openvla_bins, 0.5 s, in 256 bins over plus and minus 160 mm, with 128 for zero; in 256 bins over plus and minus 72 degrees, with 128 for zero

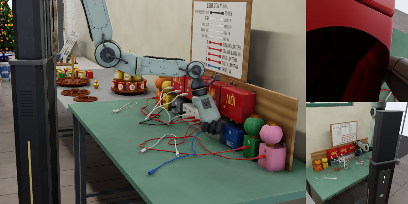R 233 119 1700, 4 76 65, 33 60 -73, 1, tips 23 41 129, 25 68 132, 8 54 75, -13 52 67. Base. Camera 546, 2 -97 -23

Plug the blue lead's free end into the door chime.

123 122 124 128 128 128 22 128 125 128 127 133 127 128 127 138 128 125 137 128 128 128
